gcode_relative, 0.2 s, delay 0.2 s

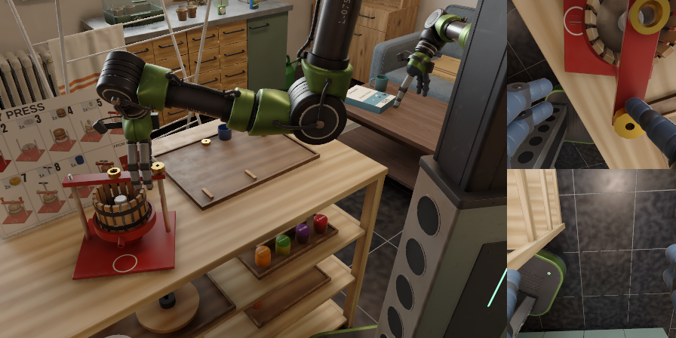R 595 -223 144, 5 2 -100, 52 -85 1, 126, tips 0 -75 146, 12 74 147, -12 74 147. L 177 594 216, -10 0 -99, 99 -4 -10, 66, tips 0 40 146, 12 -43 146, -12 -43 147. Base. Camera -570 470 718, 82 -12 -56, -15 -99 0

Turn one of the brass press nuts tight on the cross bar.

T1 G91 G1 X0.3 Y-0.4 Z-0.3
T2 G91 G1 X0.2 Y-1.5 Z0.6 A0.0 B0.0 C0.0 S72.8
M100 (base) 0.2 0.0 -0.1
